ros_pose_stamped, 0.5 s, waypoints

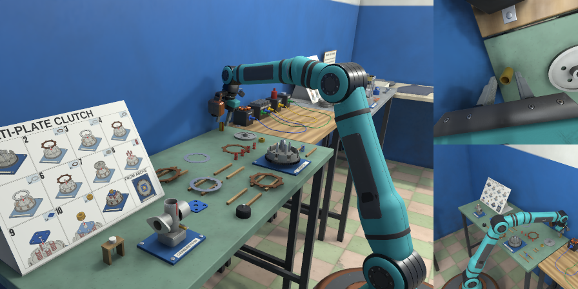R 741 -542 45, 21 -7 -98, -92 33 -22, 40. Camera 379 972 494, 23 -91 -34, -97 -26 2
pose: {position: {x: 0.7413, y: -0.5425, z: 0.0452}, orientation: {x: -0.571, y: 0.813, z: -0.089, w: 0.066}}
gripper: {position: 0.0396}

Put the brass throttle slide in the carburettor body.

pose: {position: {x: 0.7414, y: -0.5425, z: 0.0451}, orientation: {x: -0.571, y: 0.814, z: -0.087, w: 0.063}}
gripper: {position: 0.0000}
